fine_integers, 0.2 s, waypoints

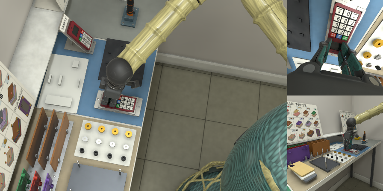R 642 146 841, 14 9 -99, -57 82 -1, 30. Base. Camera 158 548 2245, 26 -32 -91, -70 -71 5
64214,14586,84051,-8855,28492,642,3040,0,0,0

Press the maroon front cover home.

64204,14526,83049,-8819,28462,683,3014,-6,0,-4
